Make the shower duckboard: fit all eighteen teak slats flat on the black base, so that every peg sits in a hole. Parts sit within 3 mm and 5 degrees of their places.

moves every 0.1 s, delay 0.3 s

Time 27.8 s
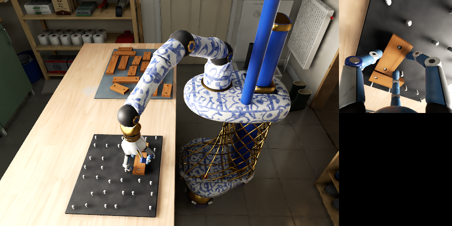C543 R464697391501600501400501503058t500458647i529518646m471518646e507601451

R500478502t500493499i511505500m490505500
R499478513t500496499
R497483528500501500500m494503501
R495490542
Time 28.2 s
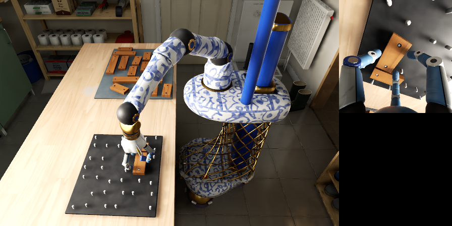C543 R464694391501600501400501503066t500455647i533520646m466520646e507600451

R494497550
R494499553
R494500553500501499500
R494500554
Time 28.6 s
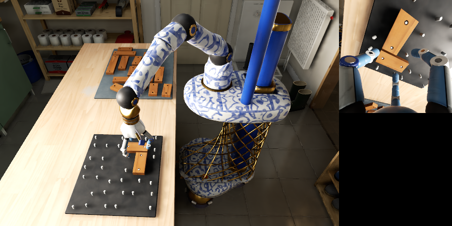C543 R462688405500600500400500504079t500452646i541524646m459524647e509590459

R494499554501501500500
R494499553501501500500
R494500552
R494500553
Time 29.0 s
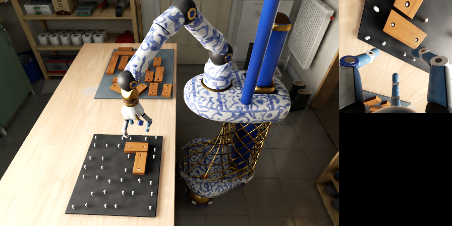C543 R459688426501600500400501505080t500452646i541524646m458524647e510580473

R494500552501501500500
R494500553
R494500553501501499500
R494499553500501499500
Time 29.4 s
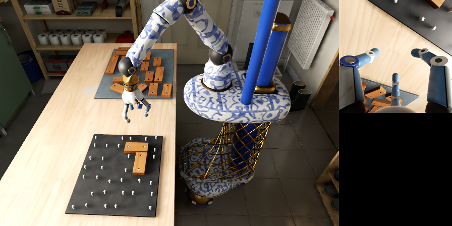C543 R456688453500600500400500506080t500452646i541524646m458524647e511575484

R494500553500501500500
R494500554
R494499553501501500500
R494499554
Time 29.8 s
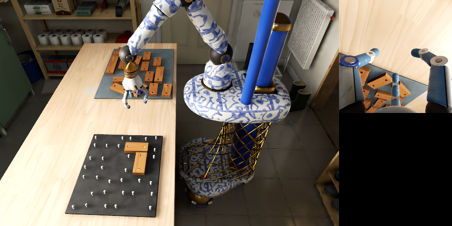C543 R454688473501600500400501507080t500452646i541524646m458524647e512572494

R494500554
R494500553500501500500
R494500553
R494500553501501500500
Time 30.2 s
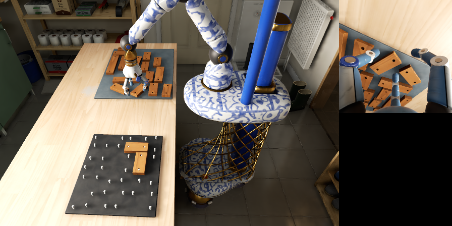C543 R451687500500600500400500508080t500452646i541524646m458524647e512571504

R494500553
R494500553501501500500
R494499553
R495500553500501500500
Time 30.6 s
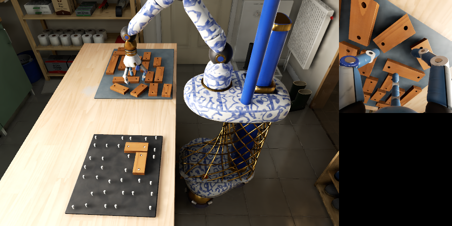C543 R448688524500600500400500510080t500452646i541524646m458524647e510572513

R495500552
R494500553501501501500
R494500553501501501500
R494500553
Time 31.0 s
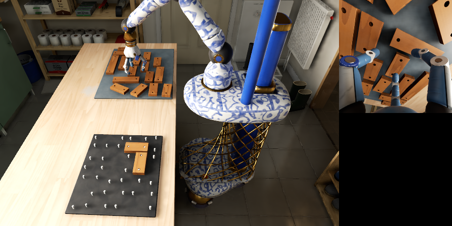C543 R445688547501600499401501511080t500452646i541524646m458524647e507576523

R494500552
R495503546501501500500
R496506537
R498507525
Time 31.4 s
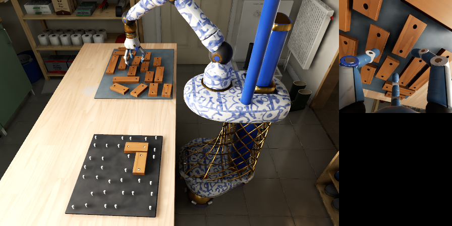C543 R442688571500600499401501512080t500452646i541524646m458524647e503583535

R499506515
R499503507500501501500
hold
hold
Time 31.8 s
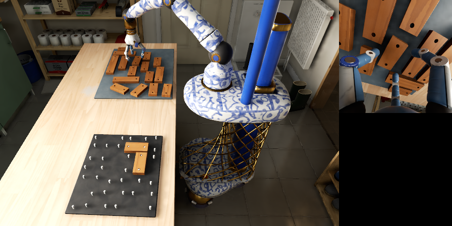C543 R440690586501600500401501512080t500452646i541524646m458524647e500592543

R500500499
hold
hold
R501505501t500506501i495497501m505497500
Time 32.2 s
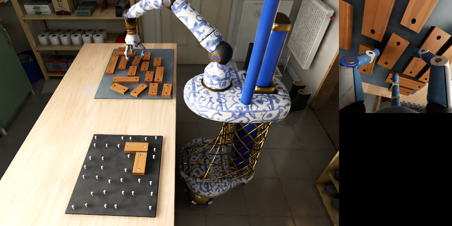C543 R440691587500600500401500513080t500452646i541524646m458524647e500593545

R501511501t500511501i491494501m510494500
R500515501t500503500i497497500m504498499
R500514500t500506498i492495498m508495498
R500509500t500504500i497498500m503498500
Rt500504500i497498500m503498500
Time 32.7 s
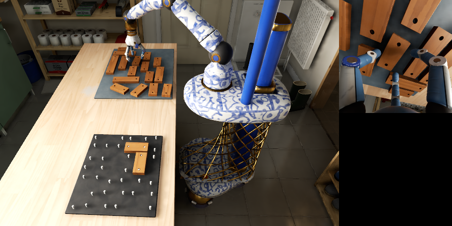C543 R440693587500600500401500513071t500457647i537522647m462522647e500594545

Rt500506499i495497499m505496499
Ri495496499
Rt500508499i494495499m506495499
R500498500i496495499m504496499
